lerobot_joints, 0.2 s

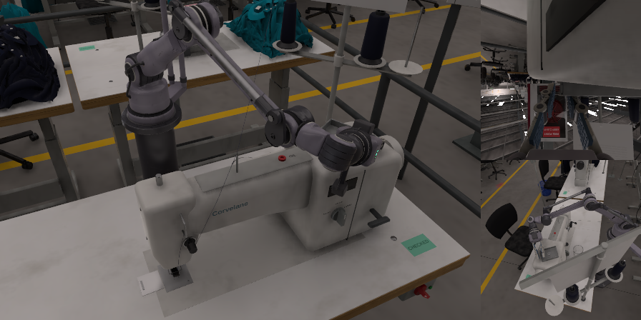R joints 28 54 112 64 103 86, 596 -87 254, 22 88 -43, -97 25 3, 21. Camera 573 -825 741, -27 74 -62, 94 35 1
{"j1.pos": 28.5, "j2.pos": 54.1, "j3.pos": 112.1, "j4.pos": 64.1, "j5.pos": 103.2, "j6.pos": 85.8, "grip.pos": 20}

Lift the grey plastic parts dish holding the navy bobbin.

{"j1.pos": 28.5, "j2.pos": 54.1, "j3.pos": 112.1, "j4.pos": 64.1, "j5.pos": 103.3, "j6.pos": 85.8, "grip.pos": 0}
